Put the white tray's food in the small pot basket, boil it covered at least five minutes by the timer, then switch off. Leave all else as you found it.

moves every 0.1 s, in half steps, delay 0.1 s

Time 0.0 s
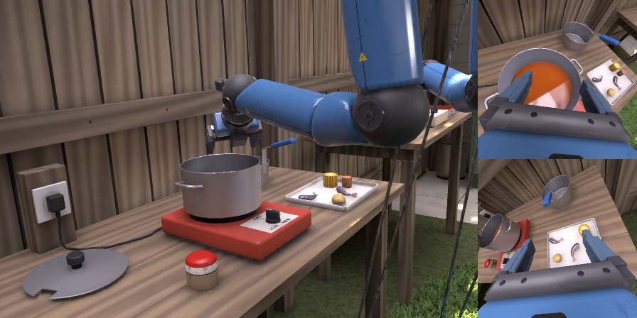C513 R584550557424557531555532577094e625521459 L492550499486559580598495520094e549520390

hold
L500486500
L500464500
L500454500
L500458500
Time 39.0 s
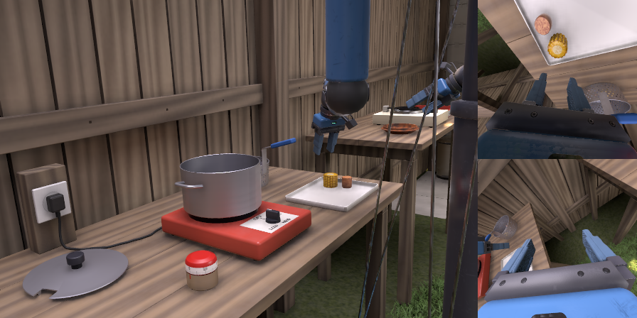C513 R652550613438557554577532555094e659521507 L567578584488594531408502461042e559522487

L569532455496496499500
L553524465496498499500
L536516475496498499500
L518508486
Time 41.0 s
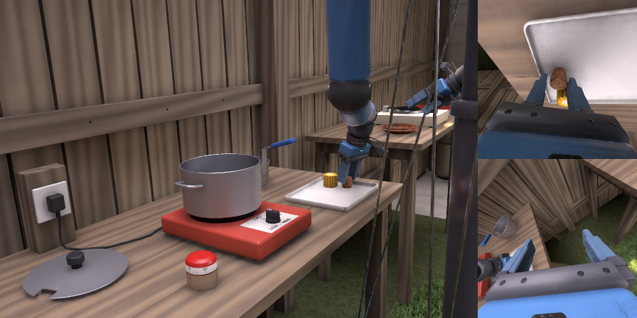C513 R652550613438557554577532555094e659521507 L582600576483596524419500442041e562521491

L500500500500500500497
hold
L500498500500500500497
hold
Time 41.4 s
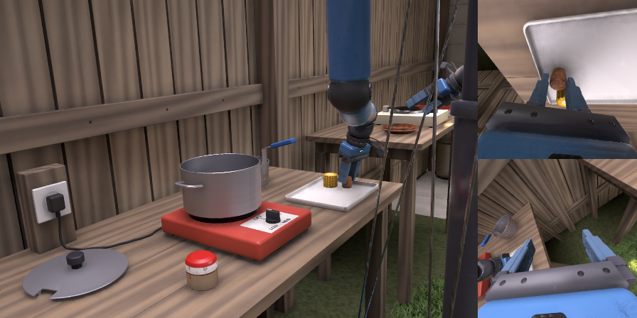C513 R652550613438557554577532555094e659521507 L582600576483596524419500442035e562521491

L500500500500500500497
hold
L500500500500500500497
hold
hold
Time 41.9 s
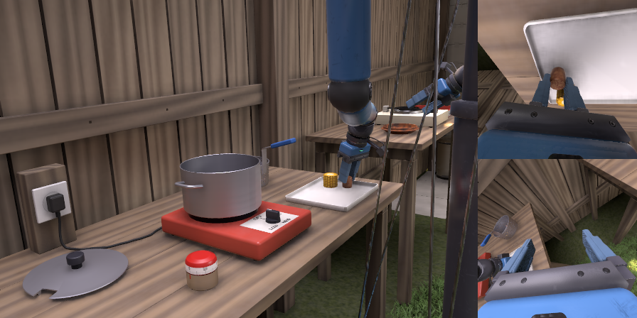C513 R652550613438557554577532555094e659521507 L582600576483596524419500442029e562521491

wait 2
L500476500
L498448500
L491426507502502500500
L477418519502504500500
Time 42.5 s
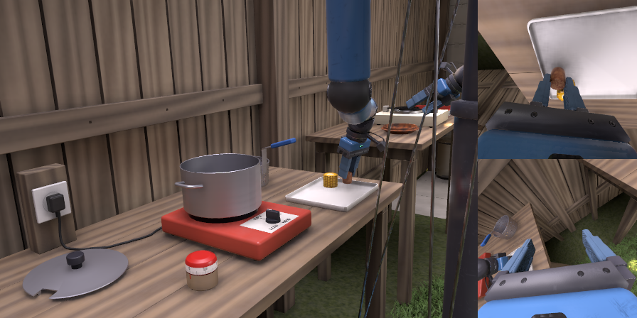C513 R652550613438557554577532555094e659521507 L582594576483596524419500442029e561521490

L454432536504506501500
L432456553504510499500
L421474561504512499500
L418486565506514499500
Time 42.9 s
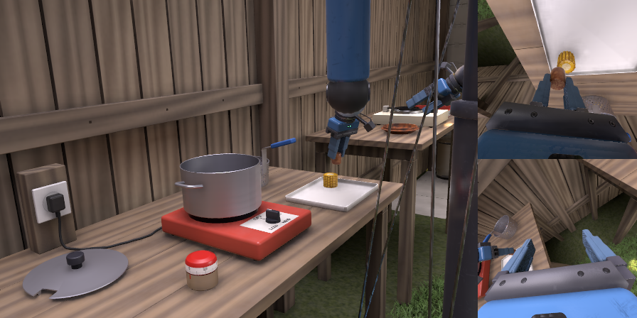C513 R652550613438557554577532555094e659521507 L572580584485595527416502446029e560521490

L418492565508514501500
L416494563506514501500
L415496557504514499500
L411498554504512501500
